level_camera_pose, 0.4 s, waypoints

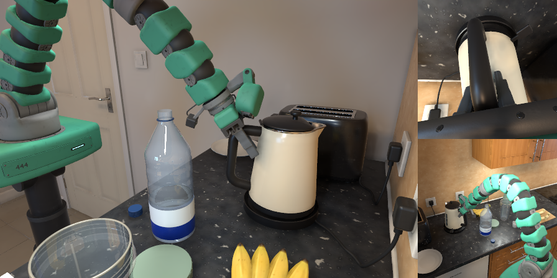R 96 227 566, 56 83 -4, 7 0 100, 24. Camera 385, -1 33 94, 100 2 0
R524557391556583496507500600024

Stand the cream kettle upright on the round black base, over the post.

R523558392557582497506499600000
